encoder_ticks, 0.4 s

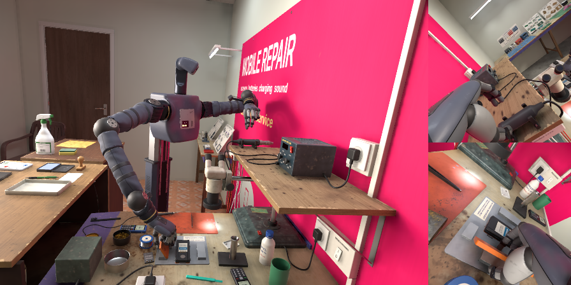R joints 65 72 -113 76 -22 24 88, 460 -459 23, 1 1 -100, 77 64 1, 19, tips 15 22 124, 15 67 125, 6 45 63, -10 42 56, -22 42 51. L joints 103 52 -82 122 81 -50 31, 490 60 470, 22 -25 -94, -63 70 -34, 46, tips 15 -16 124, 24 -77 126, 6 -77 125, -10 -40 66, -21 -39 59. Torso joints 762. Base. Camera 1062 -1046 630, -56 80 -21, 80 59 9
2787,2865,763,2909,1799,2317,3052,19,15,22,124,15,67,125,6,45,63,-10,42,56,-22,42,51,3224,2645,1111,3441,2964,1482,2405,46,15,-16,124,24,-77,126,6,-77,125,-10,-40,66,-21,-39,59,762,0,0,2048

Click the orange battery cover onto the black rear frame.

2788,2863,760,2908,1796,2317,3056,22,15,20,124,15,70,125,6,44,64,-10,42,57,-22,40,52,3224,2644,1111,3441,2964,1482,2405,46,15,-16,124,24,-77,126,6,-77,125,-10,-40,66,-22,-39,59,761,0,0,2048
